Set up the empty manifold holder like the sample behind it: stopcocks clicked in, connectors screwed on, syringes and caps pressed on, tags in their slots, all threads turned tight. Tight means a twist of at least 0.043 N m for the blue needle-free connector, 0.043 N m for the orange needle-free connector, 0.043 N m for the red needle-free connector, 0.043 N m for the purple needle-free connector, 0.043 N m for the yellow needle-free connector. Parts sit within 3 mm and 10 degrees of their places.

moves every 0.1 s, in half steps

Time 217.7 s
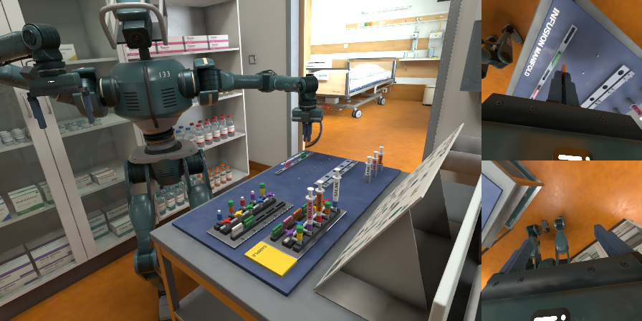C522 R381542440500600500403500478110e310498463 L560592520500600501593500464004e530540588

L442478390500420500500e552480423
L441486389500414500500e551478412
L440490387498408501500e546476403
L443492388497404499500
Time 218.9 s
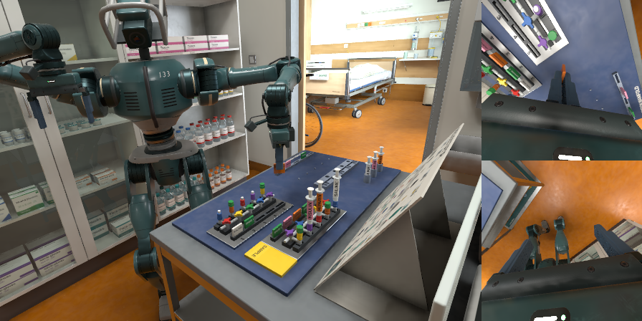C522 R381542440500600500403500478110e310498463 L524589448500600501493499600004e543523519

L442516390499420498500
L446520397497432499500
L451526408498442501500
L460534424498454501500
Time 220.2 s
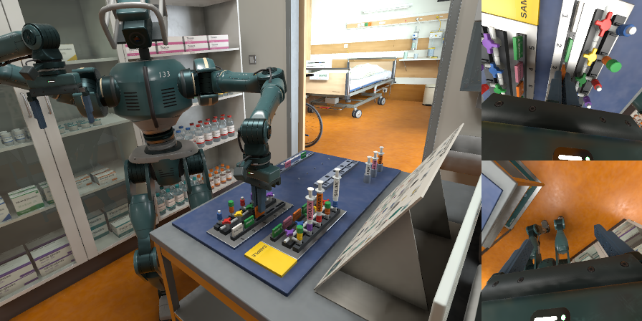C522 R381542440500600500403500478110e310498463 L507604417500600500428500570004e525529487

L499504503496500505500
L499508503489500510500
L501510502491500509500
L500508500496500505500
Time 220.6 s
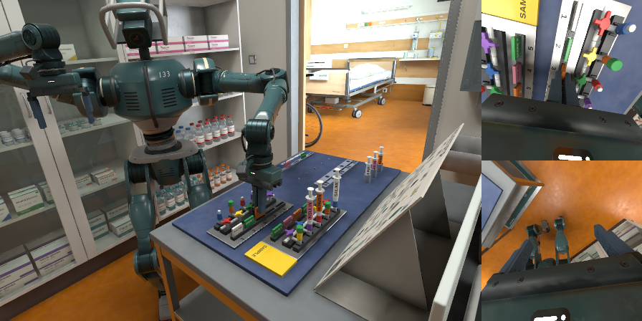C522 R381542440500600500403500478110e310498463 L507605417495600495428500570004e527530490

L502506499
L506506499
L504506500504500498500
L500508500506500494500
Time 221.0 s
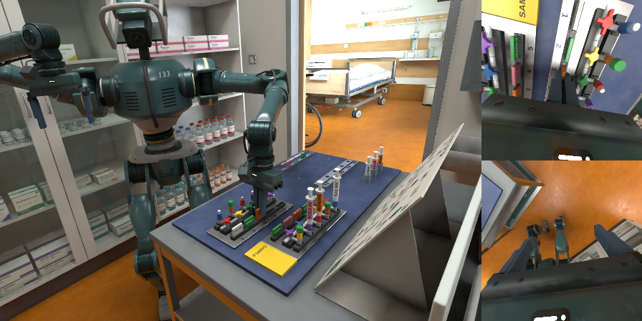C522 R381542440500600500403500478110e310498463 L508606417495600496428499570004e527531490

L497512499507500492500
L497514499507500492500
hold
hold
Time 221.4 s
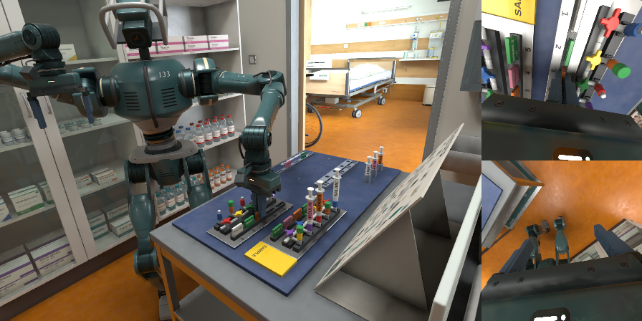C522 R381542440500600500403500478110e310498463 L507608417500600500428500570004e524532487

L500502500
hold
L500502500500500500510
hold
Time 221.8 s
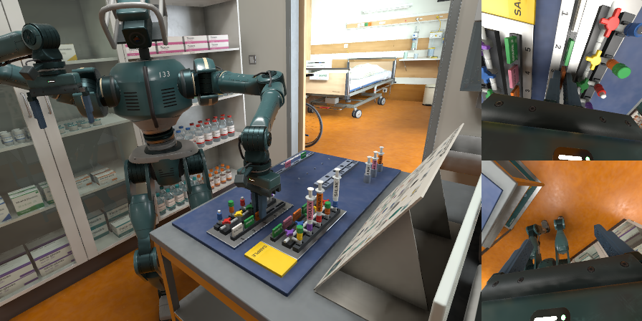C522 R381542440500600500403500478110e310498463 L507609417500600500428500570013e524532487

hold
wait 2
L500494500
L500484500
L501466502
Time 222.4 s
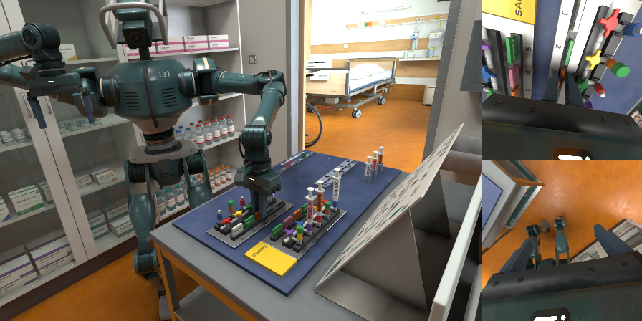C522 R381542440500600500403500478110e310498463 L507607417500600500428500570014e525531487

L504450512
L515444542
L528446575e553464567
L540458601e563466593
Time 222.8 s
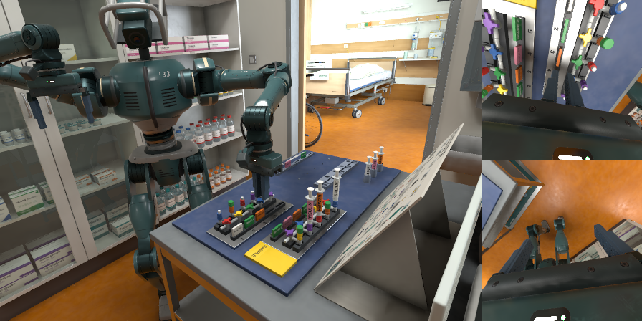C522 R381542439500600500403500478110e310498463 L509598423500600500428500570014e532525495

L545472616502500499503e562480610
L547484624
L549490628
L550496630
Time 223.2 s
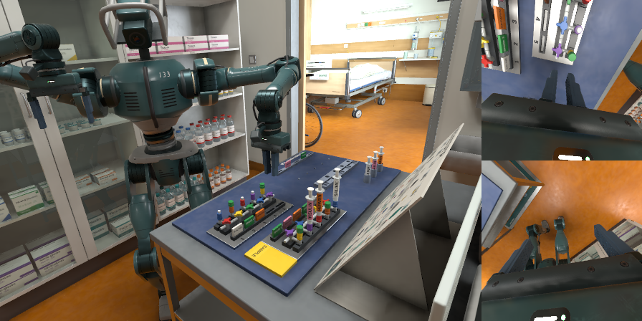C522 R381542440500600500403500478110e310498463 L518592447500600500428500570017e544523521

L548500630501498502500
L548502629
L547506627
L547512624
